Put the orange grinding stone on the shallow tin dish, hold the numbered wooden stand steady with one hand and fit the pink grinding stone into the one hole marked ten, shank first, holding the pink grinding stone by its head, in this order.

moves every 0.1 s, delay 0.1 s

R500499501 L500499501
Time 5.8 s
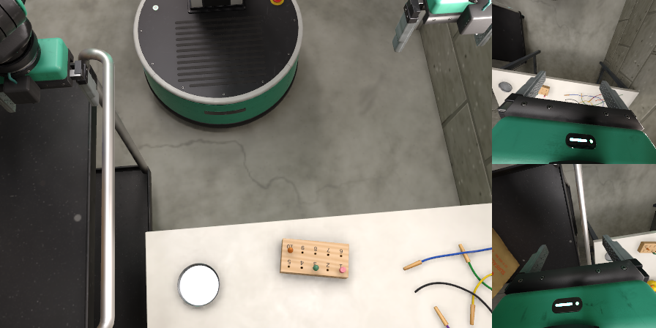C571 R431666330499600501600501509110e369649388 L572655350500600500600500510110e615639422

Re500493502
Re497483506
Re496475509
Re498471510
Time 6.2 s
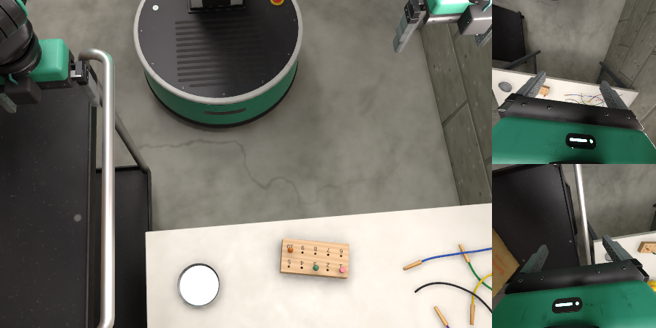C571 R431666330499600501600501509110e368645389 L572654350500600500600500510110e615639422

R500499501e500471510
Re502472510
R501498501e504472510
Re506472510
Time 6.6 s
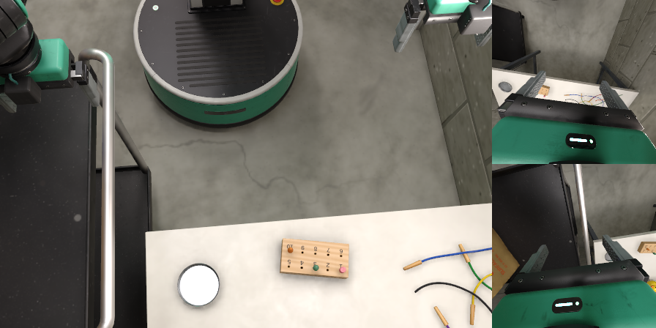C571 R431666330499600501600501509110e367633394 L572655350500600500600500510110e615639422

Re507472510
Re508473511
Re510473511
Re513474510
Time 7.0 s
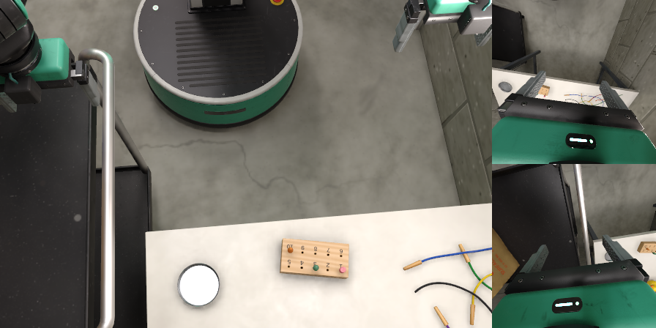C571 R431666330499600501600501509110e369620399 L572655350500600500600500510110e615639422

Re512478508
R500499501
hold
hold
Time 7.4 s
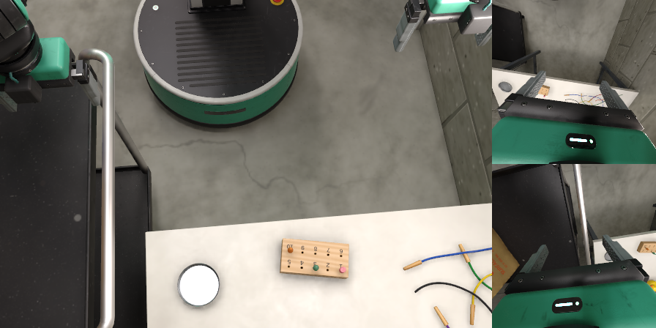C571 R431666330499600501600501509110e373611403 L572654350500600500600500510110e615639422

hold
hold
R509504497498498498492
R520509492496495497478
R531515487494493496500e515507487
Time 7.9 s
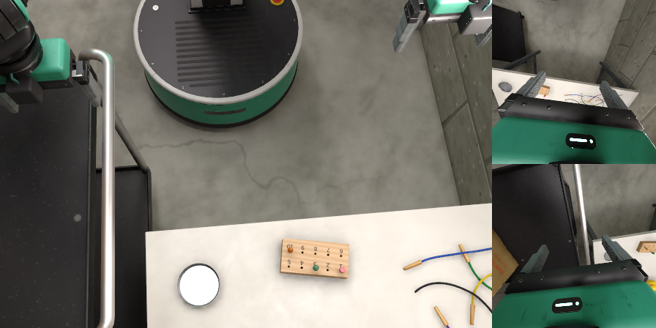C571 R432666329500600500600500510101e373612403 L572654350500600500600500510110e615639422

R538517483492492495484e518508485
R542519482491491494500e518511483
R543519481491491494484e519513481
R543520481491491494500e521514481
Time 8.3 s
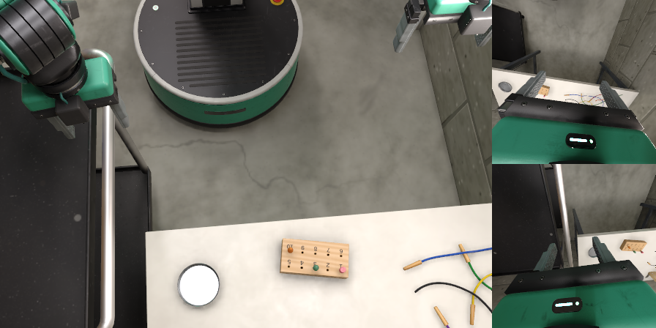C571 R448674322508599490597495522072e380615397 L572655350500600500600500510110e615639422

R544521480490491494486e522515482
R544520480490491494500e523516482
R544520480489491495489e525516482
R544520481489491495500e526517483
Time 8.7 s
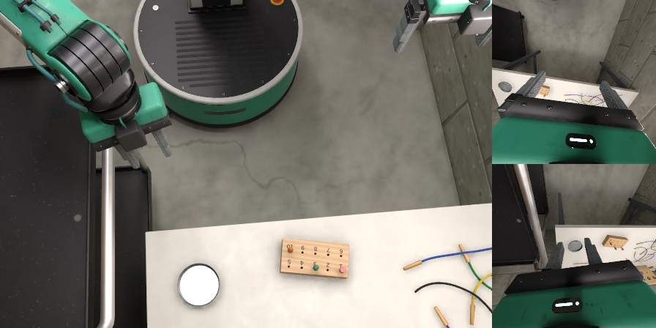C571 R467683314518596479593490536041e389621389 L572655350500600500600500510110e615639422

R544520481489491496490e527518484
R543519480489491496500e529519484
R543519480488491496500
R543519481488492496500
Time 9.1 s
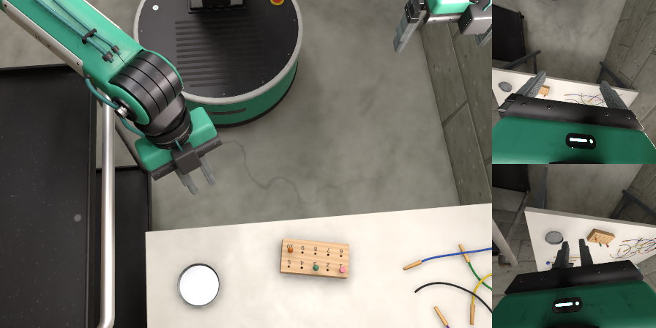C571 R486692305527591468586492550020e400627383 L572654350500600500600500510110e615639422

R543519481488492497500
R540517482489493497500e533522490
R535516484490494497500e531520492
R526511488492495498500
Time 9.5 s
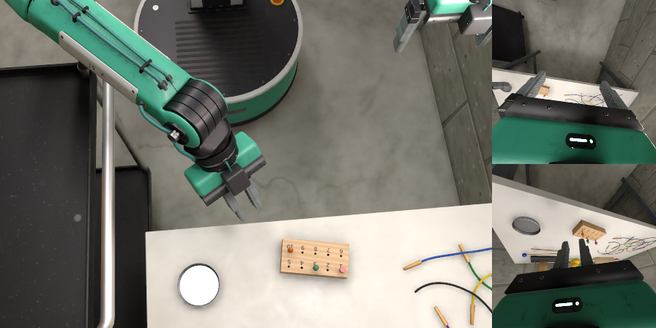C571 R505701297536583458579497561020e413636378 L572655350500600500600500510110e615639422

R517507492494496499500
R508503497
R502500500
hold
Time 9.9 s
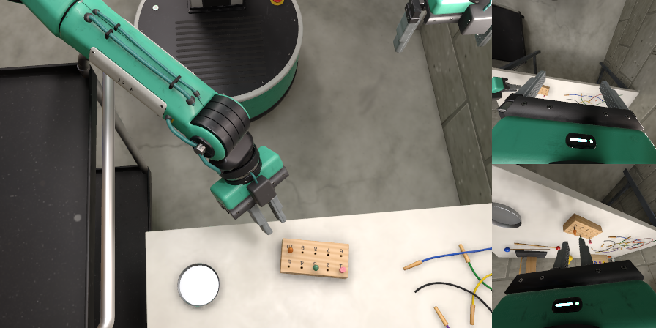C571 R514705293540579454576500566020e420641377 L572655350500600500600500510110e615639422

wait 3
R498498501
hold
R498498502
hold
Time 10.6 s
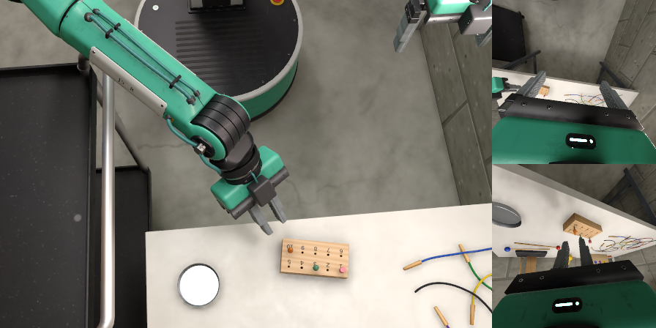C571 R514705293540579453576500565020e420641377 L572655350500600500600500510110e615639422

hold
R504508496
R508517490500501499500
R511523488
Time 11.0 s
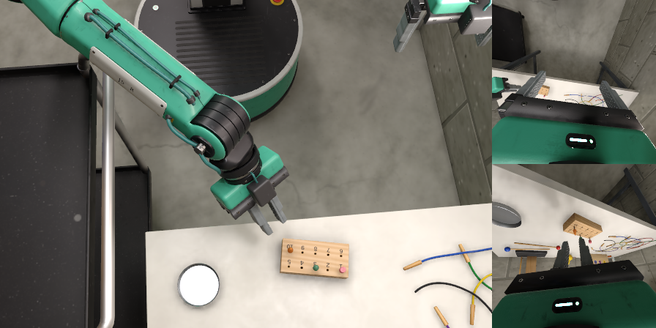C571 R514706293540579453576500565020e421642376 L572654350500600500600500510110e615639422

R511522488
R510518490499501500500
R507514492
R505511494e517515500
